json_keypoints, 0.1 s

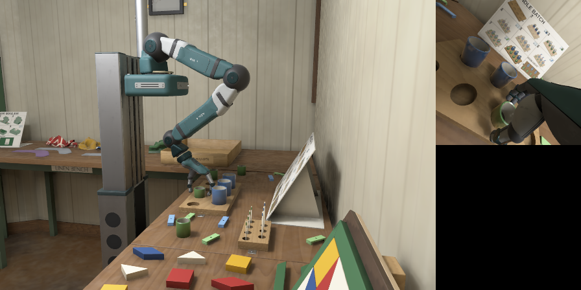R 227 -26 46, 0 0 -100, 97 -24 0, 69, tips 15 5 124, 21 89 126, 4 89 126. Base. Camera 444 -1296 456, -11 98 -17, 99 11 0
{"arm": {"points": [226.7, -25.5, 165.7, 183.5, -14.9, 45.7, 270.0, -36.2, 45.8], "thumb": [15.0, 4.7, 124.1], "index": [21.4, 88.8, 125.5], "middle": [4.1, 88.6, 125.6]}, "base": [0.0, 0.0, 0.000]}

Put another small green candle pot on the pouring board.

{"arm": {"points": [226.7, -25.4, 180.7, 183.5, -14.8, 60.6, 270.1, -36.1, 60.7], "thumb": [14.8, 4.7, 123.9], "index": [21.3, 89.7, 125.5], "middle": [4.3, 88.8, 125.5]}, "base": [0.1, 0.0, 0.000]}
